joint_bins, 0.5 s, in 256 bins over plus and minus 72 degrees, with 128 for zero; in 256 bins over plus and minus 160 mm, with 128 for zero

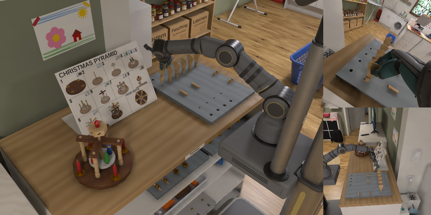R joints -12 51 4 57 -45 68 127, 654 32 128, 35 5 -94, 2 -100 -4, 0, tips 13 33 104, 20 43 106, 6 43 105. Torso joints 584. Base. Camera -309 976 971, 56 -54 -63, -69 -72 1

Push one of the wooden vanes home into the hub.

136 90 143 177 152 95 135 0 128 128 128 128 128 128 128 128 128 128 128 128 128
